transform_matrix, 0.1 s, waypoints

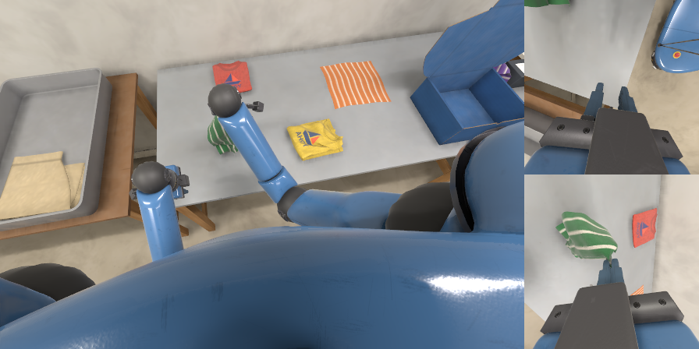R 580 1 1032, 58 0 -81, 81 0 58, 3. L 386 200 928, 27 0 -96, -96 0 -27, 30. Base. Camera 88 -12 1594, 39 -8 -92, -20 -98 0
right matrix: 0.002 0.813 0.582 0.580 1.000 0.000 -0.003 0.001 -0.002 0.582 -0.813 1.032; gripper: 0.003
left matrix: 0.005 -0.963 0.269 0.386 -1.000 -0.005 0.000 0.200 0.002 -0.269 -0.963 0.928; gripper: 0.030
base: 0.000 0.000 0.000

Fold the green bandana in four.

right matrix: 0.003 0.826 0.564 0.549 1.000 -0.004 0.001 -0.003 0.003 0.564 -0.826 1.002; gripper: 0.004
left matrix: -0.004 -0.964 0.265 0.386 -1.000 0.004 0.001 0.200 -0.002 -0.265 -0.964 0.928
